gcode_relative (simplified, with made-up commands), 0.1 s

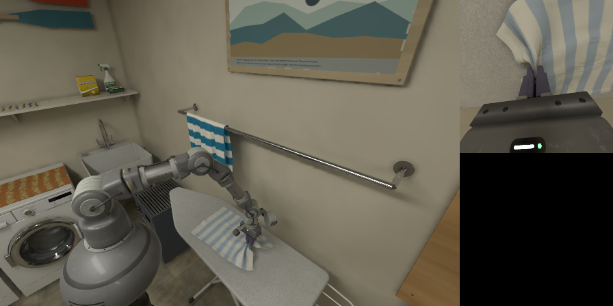R 218 -530 952, 0 0 -100, 65 76 0, 7. Camera -493 -482 1831, 89 5 -46, 3 -100 -3

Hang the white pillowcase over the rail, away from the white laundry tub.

G91 G1 X0.1 Y0.0 Z10.0 A0.0 B0.0 C0.0 S4.4
